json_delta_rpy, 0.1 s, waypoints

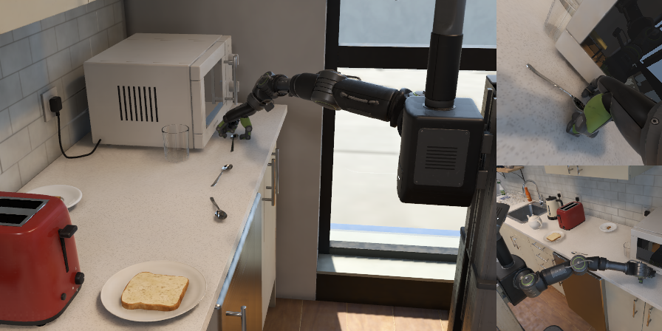R 608 -466 0, 8 1 -100, 99 10 8, 25, tips 18 23 97, 19 78 98, 6 50 70, -12 46 64, -26 44 58. Camera 236 1319 683, 16 -91 -39, -98 -17 -1

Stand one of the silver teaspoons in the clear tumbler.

{"arm": {"position": {"x": -0.4, "y": 0.7, "z": -4.3}, "thumb": {"thumb_x": 0.4, "thumb_y": -0.4, "thumb_z": 0.7}, "index": {"index_x": -0.2, "index_y": 0.1, "index_z": 0.0}, "middle": {"middle_x": 0.0, "middle_y": 0.0, "middle_z": 0.1}, "ring": {"ring_x": 0.0, "ring_y": 0.0, "ring_z": 0.1}, "little": {"little_x": 0.0, "little_y": 0.0, "little_z": 0.1}}}
